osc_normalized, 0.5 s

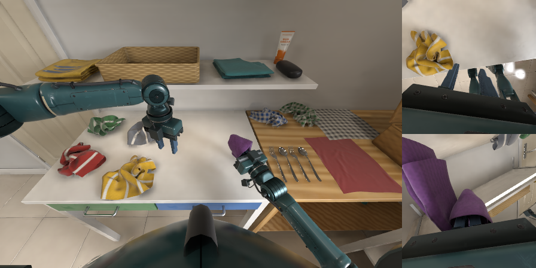R 513 -140 963, 90 44 6, -44 89 9, 5. L 441 115 1022, 0 1 -100, -39 -92 -1, 44. Base. Head 0 43. Camera 112 0 1391, 73 0 -68, 0 -100 0

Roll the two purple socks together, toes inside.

[0.000, 0.000, 0.000, 0.000, 0.000, 0.000, 0.96, 0.183, -0.399, 0.105, -0.012, -0.008, 0.452, -0.11, 0.000, 0.000, 0.000, 0.000, 0.000]
